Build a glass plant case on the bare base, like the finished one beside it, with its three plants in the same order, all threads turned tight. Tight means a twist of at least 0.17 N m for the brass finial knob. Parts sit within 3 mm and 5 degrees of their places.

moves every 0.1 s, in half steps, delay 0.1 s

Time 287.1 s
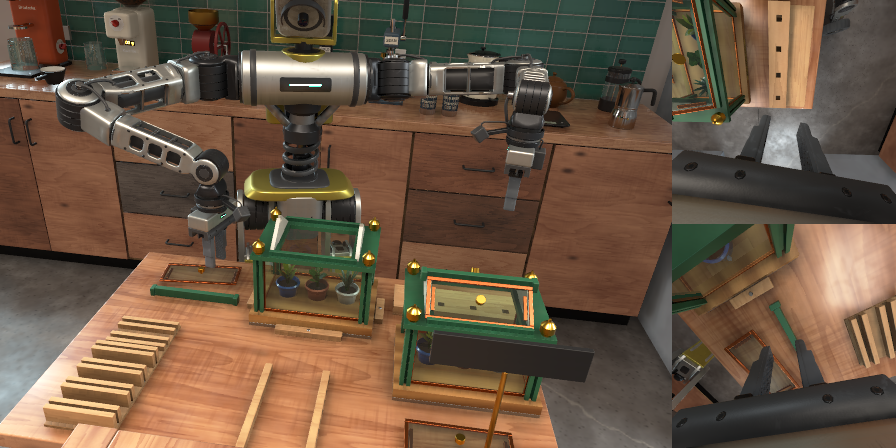C527 R443661510500600500471500404030e378580527 L596615506500600500532500595035e615566576

R476554497500472500500e496514506
R483556499500482500500e501510497
R492544501500490500500e505514496
R498528501e505512496
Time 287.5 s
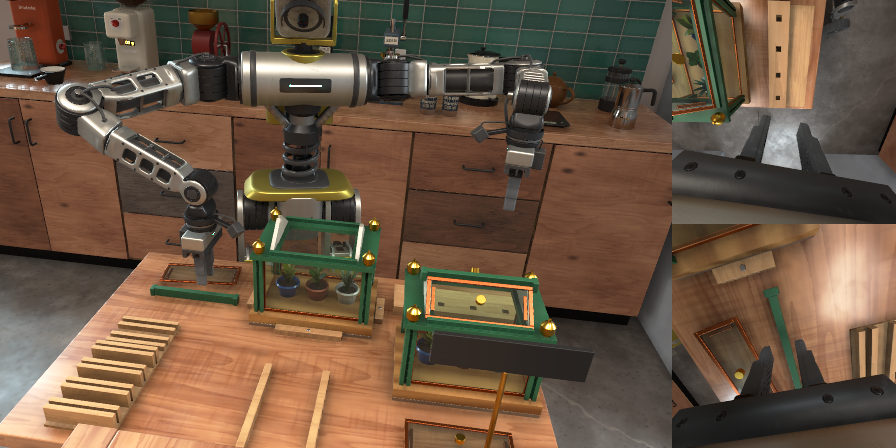C527 R439672510500600500486500401030e378583527 L597615506500600500532500595035e615566576

R500512500
hold
hold
R500500500
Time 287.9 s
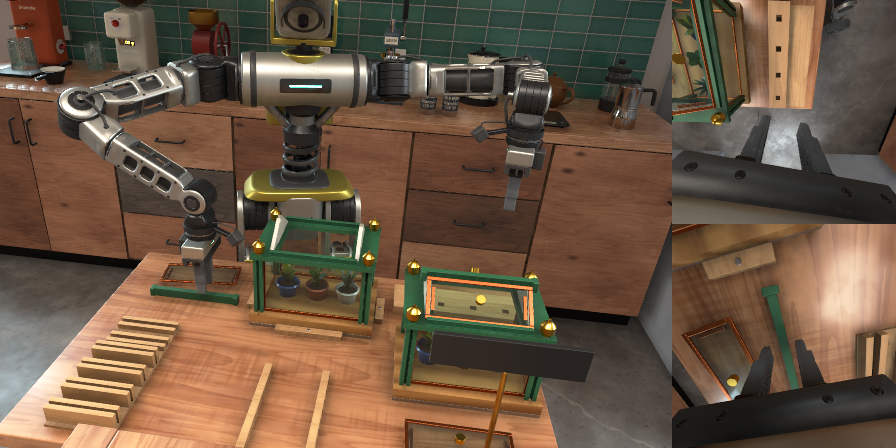C527 R439674510500600500487500401030e378583527 L596615506500600500532500595035e615566576

R500506500
R500522500499502498500
R500534500
R498536501
R500526500
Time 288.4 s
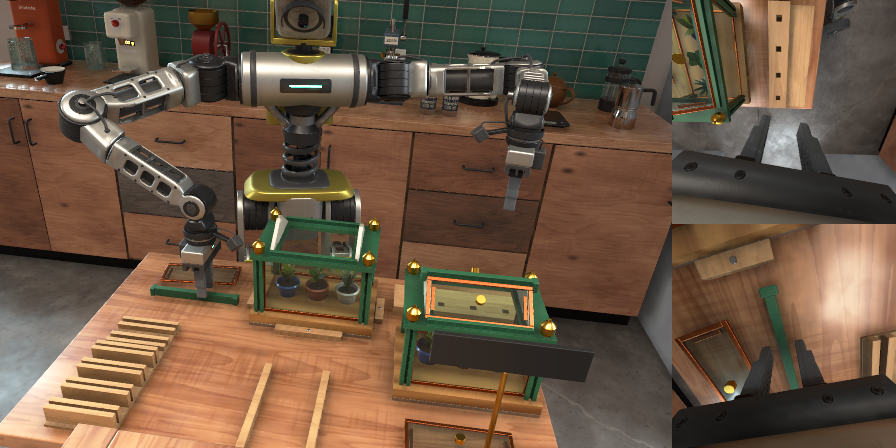C527 R438680510501600500486500401030e379586526 L596615506500600500532500595035e615566576

R500512500
hold
R500500500
hold
R500500500500500500470
